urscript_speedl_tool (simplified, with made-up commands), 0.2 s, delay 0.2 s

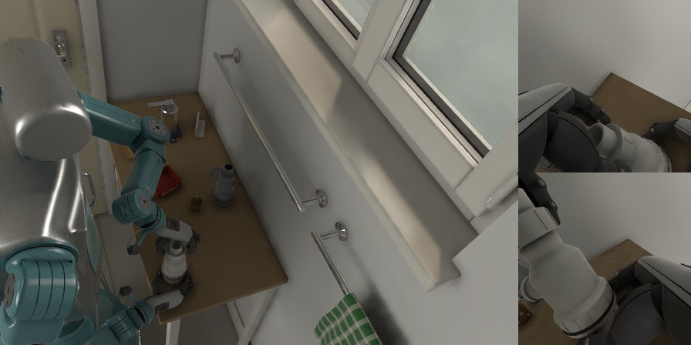R -28 1169 567, 5 31 95, 100 0 -5, 51, tips 16 12 124, 21 78 125, 5 79 125. L -29 1039 572, 0 100 0, -98 0 -21, 57, tips 15 -11 124, 22 -83 125, 4 -83 125. Base. Camera 1949, 14 76 64, 98 -19 0

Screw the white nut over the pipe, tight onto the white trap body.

right: speedl(in_tool([0.000, 0.000, 0.000, 0.00, 0.00, 0.00]), a=5)
right: rq_move(158)
right: set_thumb([0.000, 0.000, 0.000])
right: set_index([0.000, 0.000, 0.000])
right: set_middle([0.000, 0.000, 0.000])
left: speedl(in_tool([-0.002, -0.004, 0.001, 0.00, 0.00, 0.10]), a=5)
left: rq_move(131)
left: set_thumb([0.000, -0.012, 0.000])
left: set_index([-0.003, 0.013, 0.000])
left: set_middle([0.000, 0.013, 0.000])
set_base([0.000, 0.000, 0.00])
